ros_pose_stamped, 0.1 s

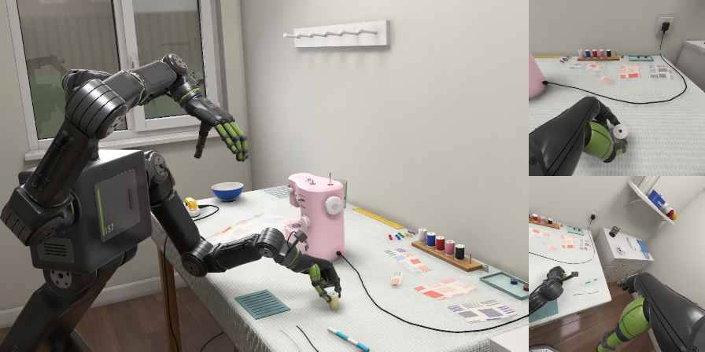R 356 65 464, 0 0 -100, 100 0 0, 96, tips 15 -12 123, 21 106 124, 4 106 125, -13 107 122, -28 104 102. L 561 262 39, 51 -25 -82, -45 -90 0, 12, tips 15 -26 124, 16 -63 125, 6 -44 70, -10 -40 62, -21 -39 56. Camera 939 -1101 718, -37 90 -23, 93 36 -6
right_pose: {position: {x: 0.3558, y: 0.0655, z: 0.4638}, orientation: {x: -0.707, y: -0.707, z: 0.001, w: 0.000}}
right_gripper: {position: 0.0960}
right_thumb: {thumb_x: 0.0149, thumb_y: -0.0120, thumb_z: 0.1231}
right_index: {index_x: 0.0211, index_y: 0.1056, index_z: 0.1242}
right_middle: {middle_x: 0.0039, middle_y: 0.1063, middle_z: 0.1253}
right_ring: {ring_x: -0.0126, ring_y: 0.1067, ring_z: 0.1216}
right_little: {little_x: -0.0282, little_y: 0.1043, little_z: 0.1022}
left_pose: {position: {x: 0.5609, y: 0.2618, z: 0.0392}, orientation: {x: 0.929, y: -0.219, z: 0.291, w: 0.068}}
left_gripper: {position: 0.0120}
left_thumb: {thumb_x: 0.0152, thumb_y: -0.0262, thumb_z: 0.1241}
left_index: {index_x: 0.0156, index_y: -0.0627, index_z: 0.1251}
left_middle: {middle_x: 0.0063, middle_y: -0.0437, middle_z: 0.0700}
left_ring: {ring_x: -0.0096, ring_y: -0.0397, ring_z: 0.0621}
left_little: {little_x: -0.0206, little_y: -0.0394, little_z: 0.0555}

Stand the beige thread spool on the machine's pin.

right_pose: {position: {x: 0.3560, y: 0.0655, z: 0.4638}, orientation: {x: -0.707, y: -0.707, z: 0.001, w: 0.000}}
left_pose: {position: {x: 0.5609, y: 0.2618, z: 0.0393}, orientation: {x: 0.929, y: -0.219, z: 0.291, w: 0.068}}
left_gripper: {position: 0.0000}
left_thumb: {thumb_x: 0.0162, thumb_y: -0.0399, thumb_z: 0.1210}
left_index: {index_x: 0.0173, index_y: -0.0508, index_z: 0.1215}
left_middle: {middle_x: 0.0063, middle_y: -0.0437, middle_z: 0.0665}
left_ring: {ring_x: -0.0096, ring_y: -0.0397, ring_z: 0.0586}
left_little: {little_x: -0.0206, little_y: -0.0396, little_z: 0.0531}
